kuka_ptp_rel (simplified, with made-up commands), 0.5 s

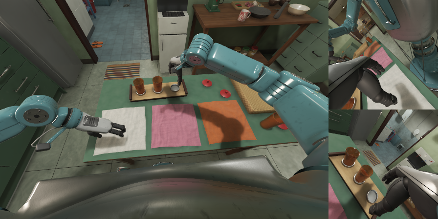R joints 71 33 -67 102 43 -76 47, 556 -105 949, 0 0 -100, 96 28 1, 77, tips 15 0 125, 22 92 125, 4 93 125. L joints 43 74 -56 135 90 -56 -40, 298 200 903, 1 0 -100, 0 100 0, 75, tips 15 -1 124, 21 -91 125, 4 -92 125. Torso joints 307. Base. Camera 136 -7 1346, 51 -5 -86, -10 -100 0

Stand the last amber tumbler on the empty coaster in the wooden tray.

R: PTP_REL {A1 -5.06, A2 18.10, A3 2.65, A4 16.30, A5 -0.50, A6 -2.12, A7 9.52}
R: GRIP(77.2)
L: GRIP(75.3)
